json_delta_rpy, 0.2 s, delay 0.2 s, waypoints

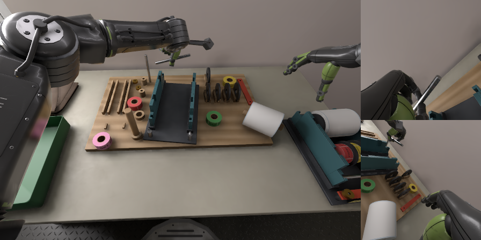R 486 -356 222, 7 4 -100, 90 43 8, 96, tips 15 -12 123, 21 106 124, 4 106 126, -12 107 122, -28 105 102. L 698 34 160, 20 19 -96, -98 -1 -21, 0, tips 18 -35 106, 19 -54 108, 6 -45 63, -10 -43 56, -22 -42 51. Base. Head 0 52. Camera 98 -3 546, 62 0 -79, 0 -100 0

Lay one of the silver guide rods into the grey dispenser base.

{"right": {"position": {"x": -0.1, "y": 0.1, "z": -0.3}, "rotation": {"roll": -0.2, "pitch": 0.2, "yaw": -0.3}, "thumb": {"thumb_x": 0.0, "thumb_y": -0.8, "thumb_z": -0.2}, "index": {"index_x": -0.1, "index_y": -0.5, "index_z": 0.0}, "middle": {"middle_x": 0.1, "middle_y": 0.4, "middle_z": 0.0}, "ring": {"ring_x": 0.1, "ring_y": -0.6, "ring_z": 0.1}, "little": {"little_x": 0.0, "little_y": 0.4, "little_z": -0.7}}, "left": {"position": {"x": 7.1, "y": -22.4, "z": -58.1}, "rotation": {"roll": 12.6, "pitch": 1.8, "yaw": -3.2}, "thumb": {"thumb_x": 0.0, "thumb_y": -5.2, "thumb_z": -2.6}, "index": {"index_x": 1.3, "index_y": 7.7, "index_z": -4.4}, "middle": {"middle_x": 0.0, "middle_y": -0.1, "middle_z": 0.0}, "ring": {"ring_x": -0.2, "ring_y": 0.5, "ring_z": 0.2}, "little": {"little_x": 1.0, "little_y": 1.3, "little_z": 1.2}}, "base": {"forward": 0.4, "left": -0.7, "turn_left": 0.0}, "head": {"pan": -0.3, "tilt": 0.0}}
